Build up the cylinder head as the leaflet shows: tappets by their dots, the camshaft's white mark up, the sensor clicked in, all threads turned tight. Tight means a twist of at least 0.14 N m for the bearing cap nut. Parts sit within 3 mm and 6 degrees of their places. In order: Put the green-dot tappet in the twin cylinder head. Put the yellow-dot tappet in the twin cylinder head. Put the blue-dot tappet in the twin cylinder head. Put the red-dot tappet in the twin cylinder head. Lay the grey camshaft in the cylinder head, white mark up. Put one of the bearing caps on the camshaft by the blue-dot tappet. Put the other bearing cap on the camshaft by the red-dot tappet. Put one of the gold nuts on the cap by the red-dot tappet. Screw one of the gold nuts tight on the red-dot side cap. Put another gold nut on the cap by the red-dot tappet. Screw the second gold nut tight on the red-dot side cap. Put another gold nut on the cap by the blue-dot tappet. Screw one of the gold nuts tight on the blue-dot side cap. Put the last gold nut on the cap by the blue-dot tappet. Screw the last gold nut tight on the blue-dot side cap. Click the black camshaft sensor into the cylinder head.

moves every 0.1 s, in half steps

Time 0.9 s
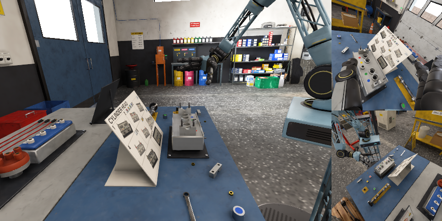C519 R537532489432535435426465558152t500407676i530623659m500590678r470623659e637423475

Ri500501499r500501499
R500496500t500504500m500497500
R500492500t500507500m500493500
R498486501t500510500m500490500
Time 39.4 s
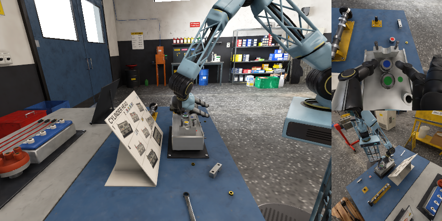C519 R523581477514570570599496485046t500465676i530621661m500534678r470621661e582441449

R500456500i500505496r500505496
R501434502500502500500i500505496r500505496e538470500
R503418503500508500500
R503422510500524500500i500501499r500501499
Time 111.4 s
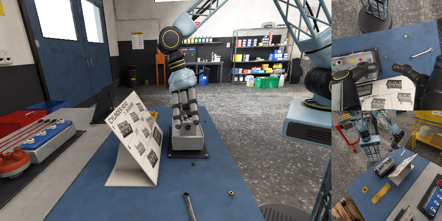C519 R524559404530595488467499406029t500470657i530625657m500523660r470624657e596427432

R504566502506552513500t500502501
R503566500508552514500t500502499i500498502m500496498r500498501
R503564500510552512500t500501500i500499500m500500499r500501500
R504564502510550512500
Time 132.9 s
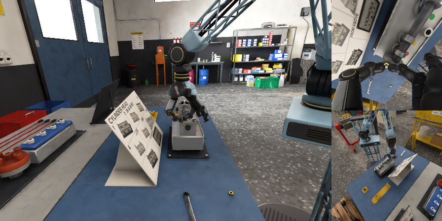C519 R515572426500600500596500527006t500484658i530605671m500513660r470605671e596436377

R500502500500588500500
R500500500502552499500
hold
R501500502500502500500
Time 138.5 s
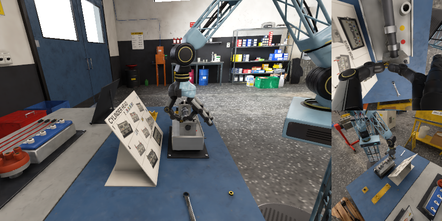C519 R514572426500600500594500466006t500483658i530619662m500513660r470619661e600426440

R499500498500598500500i500495504r500492506
R499500498500602500500t500503499i500495504r500492506e497496458
R499500498500602500500i500496503r500493505
R500502500500600500500r500492505
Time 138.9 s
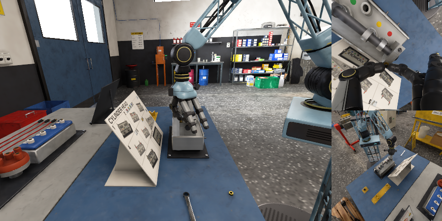C519 R514572425500600500548500412006t500483658i530614666m500512660r470610668e600425433

R500502500500600500500
R500502500500600500500i500499501
R500502500500600500500e497500461
R498502501500600500500
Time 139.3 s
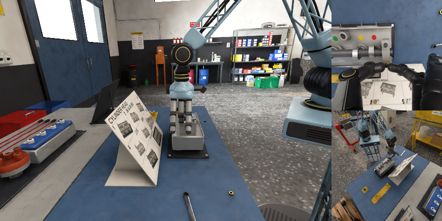C519 R514572425500600500478500402006t500484658i530613667m500512660r470606671e599425426

R500502500500600500500i500500499
R501502502500600500500
R501502502500600500500
R501502502500600500500
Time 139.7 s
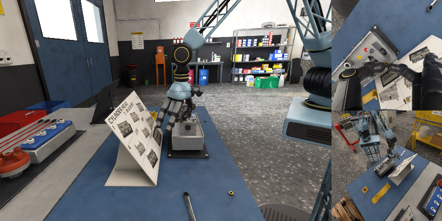C519 R514572426500600500420500441006t500484658i530608670m500513660r470606671e599425419

R501502502500600500500e496504460
R501502502500600500500
R501502502500600500500
R501502502500600500500
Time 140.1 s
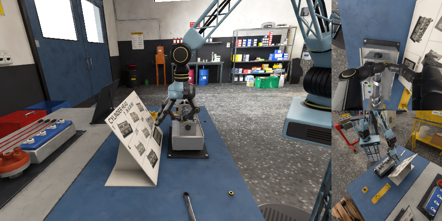C519 R514572426500600500400500508006t500484658i530608670m500513660r470606671e599426412

R501502502500600500500
R501502502500600500500
R501502502500602500500e496510457
R503502500500602500500
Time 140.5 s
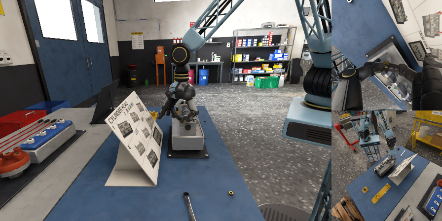C519 R514572426500600500431500572006t500484658i530608670m500513660r470606671e598427405

R503502500500600500500
R503502500500600500500
R503502500502600499500
R502502499500600497500e493516449
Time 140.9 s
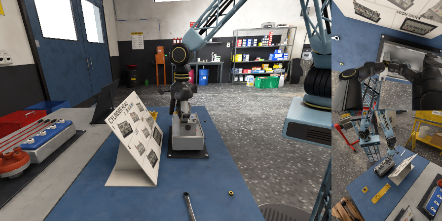C519 R514572426500600500495500600006t500484658i530608670m500513660r470606671e598429396

R502502499500600500500
R502502499500600500500
R502502499500600500500
R500502500500600500500e493524447
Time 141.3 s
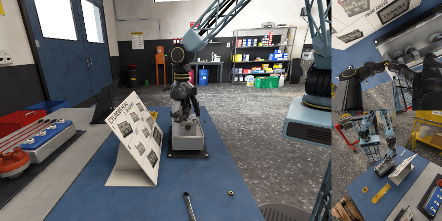C519 R515572426500600500562500579006t500484658i530608670m500513660r470606671e597432387

R502502499500600500500
R500502500502600499500
R500502500502600499500
R500502500500600500500
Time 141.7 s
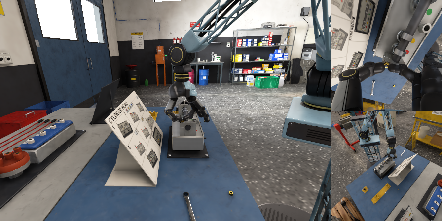C519 R515572426500600500598500519006t500484658i530608670m500513660r470606671e596438376

R500502500500588500500e491532451
R500502500500552500500
R500502500500518500500
hold
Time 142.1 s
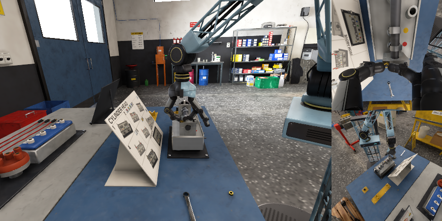C519 R515572426500600500599500486006t500484658i530608670m500512660r470606671e595442369

hold
R501496502502494499500t500502499i500504497m500497499
R503492503500486500500t500501500i500501499m500499500
R501492502500454500500t500499500i500501500m500501500
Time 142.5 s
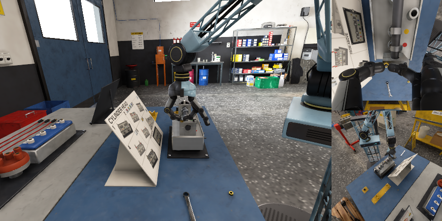C519 R515572426500600500600500493006t500483659i530606672m500512661r470606671e595441370

R501496502500422500500
R500498500500402500500t500499500m500502500
R500500500500396500500t500497500i500507495m500504500r500506496
R500500500500396500500i500509493m500504500r500510494e506474549
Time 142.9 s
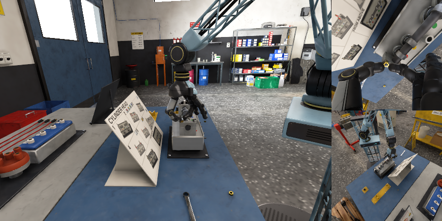C519 R515571426500600500581499558010t500482659i530610669m500515660r470608669e597435380

R500498503500398500500i500512491r500513491
R500498503500398500500t500499499i500511492r500512491
R500498503500400500500i500508493r500509493
R500500500500400500500i500504496r500506495
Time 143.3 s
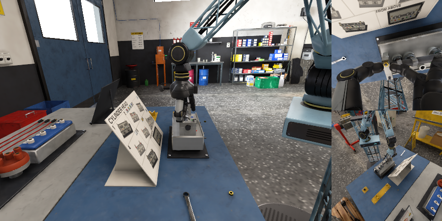C519 R514571426501600501523499597013t500480658i530621661m500517660r470623659e598430390

R499500498500400500500i500503497
R500500500500400500500e504488540
R500498503498402501500r500503497
R500500500499402498500
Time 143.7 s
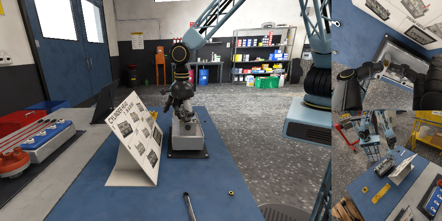C519 R514571426500600500453500588013t500480658i530621661m500517660r470621660e599428399

R500500500499402498500i500505496
R500500500500400500500
R500500500498400501500e504492533
R500498500500400500500r500504496
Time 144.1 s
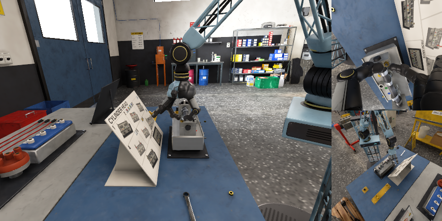C519 R514572426500600500407500536013t500480658i530625657m500517660r470622660e599426407

R499500498500400500500
R500500500500400500500
R501500502500402500500
R500500500500402500500
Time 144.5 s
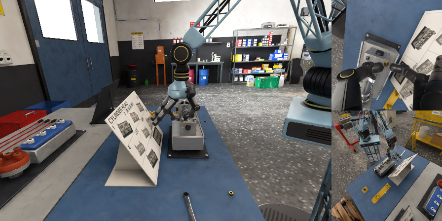C519 R514572426500600500406500466013t500480658i530625657m500517660r470622660e599425414

R499500498500400500500
R500498500499400498500
R502498499499400498500e503500529
R502500499500400500500
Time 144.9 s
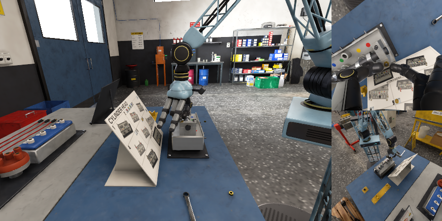C519 R514571426501600500451500413013t500480658i530625657m500517660r470622660e600425421

R502500499500400500500
R501500502500402500500
R501500502500402500500
R502500499500400500500
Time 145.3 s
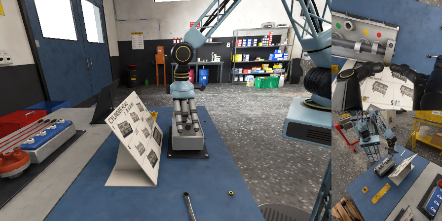C519 R514571425500600500520500402013t500480658i530625657m500517660r470622660e600425428

R502498499500400500500
R501500502500400500500e500502531
R501500502500400500500
R502504499499400498500
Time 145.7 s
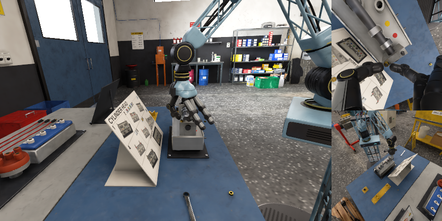C519 R514571425500600501580500439013t500480658i530625657m500517660r470622660e600425435

R501506502499402498500
R500508503498410501500
R500504500498444501500e500504516
hold
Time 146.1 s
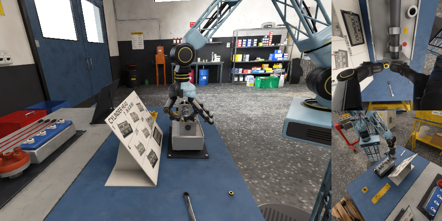C519 R515573426501600500599499486013t500480658i530625657m500517660r470622660e600427441

R500500497500498500500
hold
Rt500502500m500497499r500503497
Rt500505500m500494499
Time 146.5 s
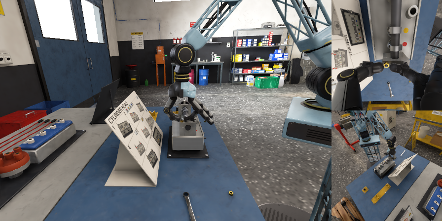C519 R515573425500600500599500487012t500481658i530625657m500516660r470621660e600427441

Rm500495500
Rt500504500m500495500
Rt500499500m500499500
Rt500501499i500497503m500497498r500502498
R501502502500510500500t500501498i500493506m500496497r500498501
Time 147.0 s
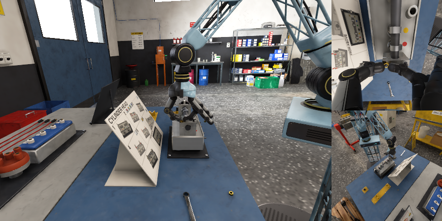C519 R515573425500600500599500486006t500483658i530625657m500513660r470621661e600426441

R498500501500544500500t500503499i500493506m500496498r500496503
R500500500500580500500i500493506r500497503
R500500500500598500500i500493505r500499500
R500500500500600500500r500501499
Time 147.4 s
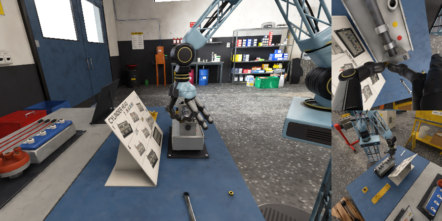C519 R514573425500600500582500443006t500483658i530617664m500512660r470614666e600426436

R500502500500600500500r500499501
R498502501500602500500i500495503r500494504
R500502500500602500500i500494504r500496503e496498460
R500502500500600500500i500494504r500499501
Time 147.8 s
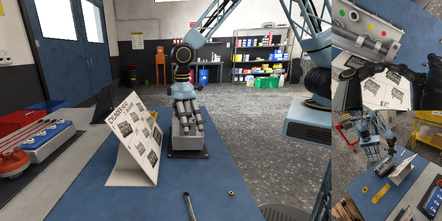C519 R514573425500600500524500403006t500484658i530610668m500513660r470610669e599425429

R500502500500600500500i500495503r500499500
R500502500500600500500r500500499
R500502500500600500500
R501502502500600500500r500497502
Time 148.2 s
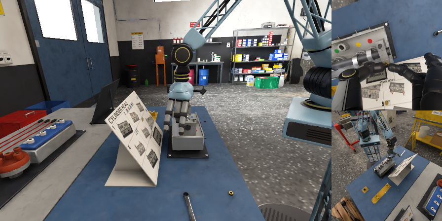C519 R514573426500600500455500411006t500483658i530605671m500512660r470610668e599425422

R501502502500600500500e497502461
R501502502500600500500
R501502502500600500500
R501502502500600500500
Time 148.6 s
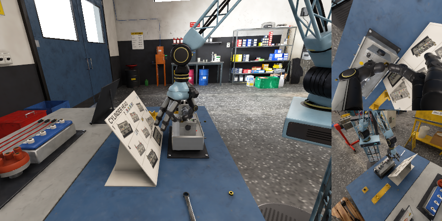C519 R514573426500600500407500462006t500484658i530605671m500513660r470607671e599425415

R501502502500600500500
R501502502500600500500e496506460
R501502502500600500500
R501502502500600500500
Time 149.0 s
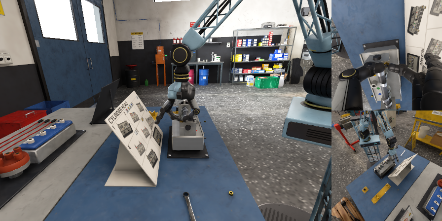C519 R514573426500600500405500532006t500484658i530605671m500513660r470606671e598426408

R501502502500602500500
R503502500500602500500
R503502500500600500500e496512454
R502502499500600500500
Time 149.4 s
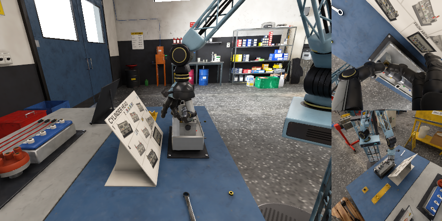C519 R514573426500600500451500587006t500484658i530605671m500513660r470606671e598428400

R502502499500600500500
R502502499500600500500
R503502500500600500500
R502502499500600500500e493520449
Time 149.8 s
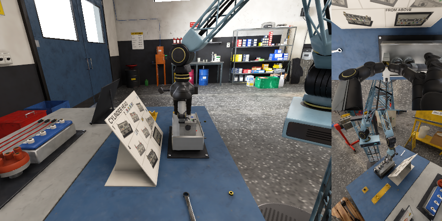C519 R514573426500600500520500598006t500484658i530605671m500513660r470606671e597430391

R502502499499600498500
R502502499500600497500
R500502500502600499500
R500502500502600499500e493530444
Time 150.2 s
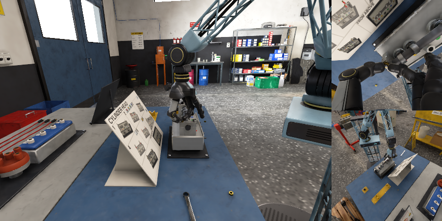C519 R515573426501600500579500561006t500484658i530605671m500512660r470606671e596435381

R500502500500600500500
R500502500500600500500
R500502500500592500500e491534448
R500502500500556500500
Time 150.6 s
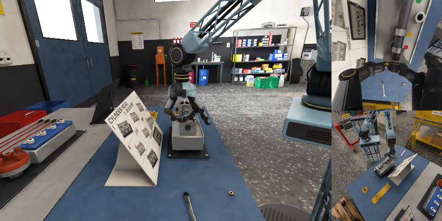C519 R515573426500600500600500495006t500484658i530605671m500512660r470606671e595441370

R500502500500520500500
hold
hold
R501494502500494500500t500502499m500497499
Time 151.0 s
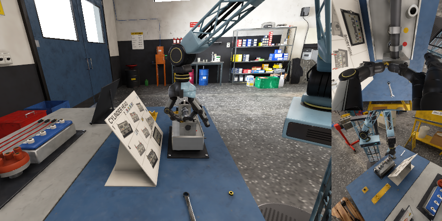C519 R515573426500600500599500486006t500484658i530605671m500512660r470606671e594443368

R503490503500486500500t500501500m500499500
R503490503500452500500t500499500m500501500
R500494500500418500500
R498498501500400500500t500496500i500509494m500505500r500508495
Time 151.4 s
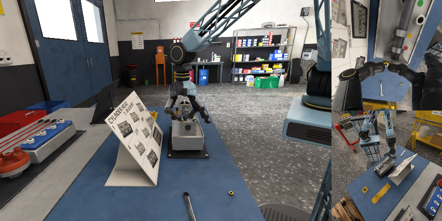C519 R515571426500600500599500517006t500483658i530605671m500513660r470606671e596439374

R498500501500396500500i500514491m500505500r500513491
R500500500500396500500i500515490r500513491e506474549
R500498500500398500500i500511491r500508493
R501500502500398500500t500500499i500506495r500506495
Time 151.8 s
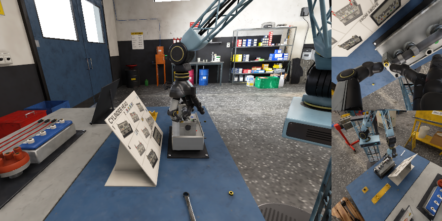C519 R515571426501600500561499579014t500480658i530620661m500517660r470619662e597433384

R500500503500398500500i500504496
R501500502500398500500r500504497
R500498500500398500500i500504496r500504496
R500498500498396501500i500503497e506486542
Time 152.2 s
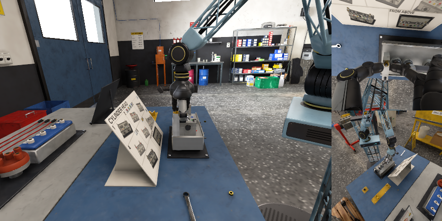C519 R514571426501600501493499600014t500480658i530621661m500517660r470622659e598429394

R498498501498398501500
R500500500500400500500
R500500500500400500500i500503497
R500500500500400500500
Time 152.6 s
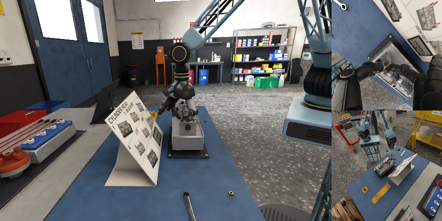C519 R514571426500600500428500570014t500480658i530620661m500517660r470624657e599427403

R500500500500402500500
R500500500500402500500i500503497
R500498500500402500500
R500498500500402500500i500503497e501496530
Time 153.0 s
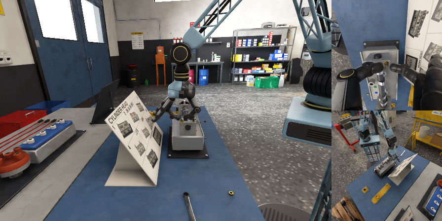C519 R514571426500600500400500506014t500480658i530618663m500517660r470625657e599425411

R500500500500402500500i500503497
R499500498499402498500i500503497
R500500500499402498500
R500504500500402500500i500505496
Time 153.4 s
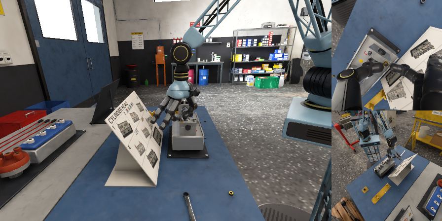C519 R514571426501600500420501440014t500480658i530616665m500517660r470625657e599425417

R502508499500402500500i500506495
R502508499500422500500
R501504502500460500500i500505496
Ri500505496
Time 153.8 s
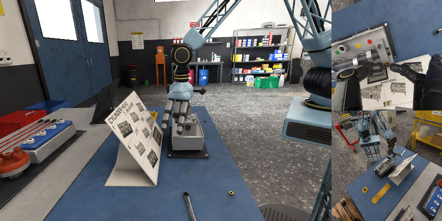C519 R514573426501600500461501408014t500480658i530619662m500517660r470625657e599425423

Ri500505496
Ri500503497
Rt500503500m500496500
Rt500505500i500502498m500495500
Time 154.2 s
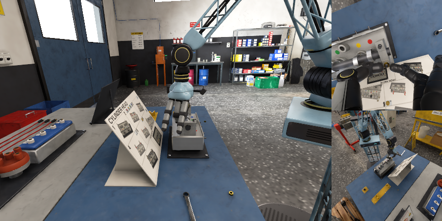C519 R514573426501600500461501408013t500481658i530623658m500517660r470625657e599425423

Rm500495500
Rt500504500m500495500
Rt500499500m500499500
Rt500504497i500497503m500491495r500497503
Rt500510494i500493506m500483489r500493506
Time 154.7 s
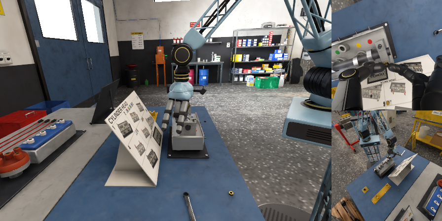C519 R514573426501600500461501408007t500483658i530625657m500513661r470624657e599425423

R500500500t500514491m500477484r500493506
Ri500492506r500492506
Rt500515491i500492506m500476484r500492506
Ri500492506r500492506
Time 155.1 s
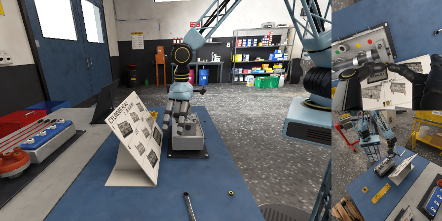C519 R514573426501600500461501408006t500483658i530615665m500513660r470615665e599425423

Ri500492505r500492505
Ri500492505r500492505
Ri500492505r500492505
Ri500492505r500492505
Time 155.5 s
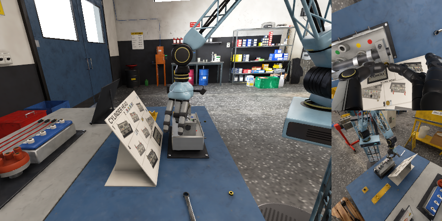C519 R514573426501600500461501408006t500483658i530606671m500513661r470606671e599425423

Ri500493504r500492504
hold
hold
Ri500498501r500496502
hold
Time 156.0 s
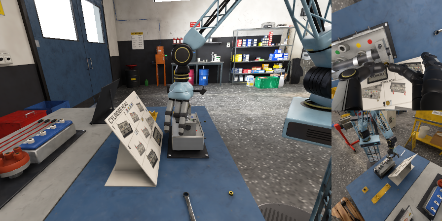C519 R514573426501600500461501408006t500483658i530599675m500513661r470596676e599425423

hold
hold
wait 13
R500500500500518500500e498500488
R500502500500550500500
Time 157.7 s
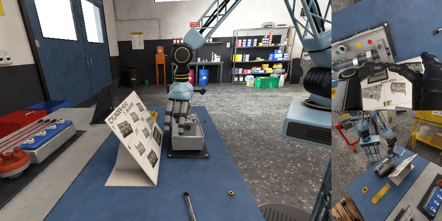C519 R514573426501600500457501410006t500484658i530598675m500513661r470594677e599425422

R500502500500576500500
R501502502498584501500
R501502502500586500500
R501502502500586500500e497504464
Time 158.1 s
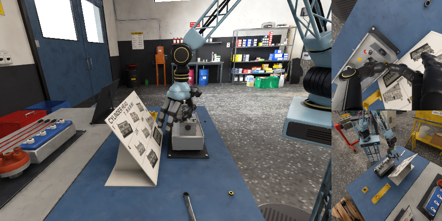C519 R514573426500600500415500447005t500484658i530598675m500512660r470594677e599425417

R501502502500586500500
R501502502500586500500
R501502502500586500500
R501502502500586500500
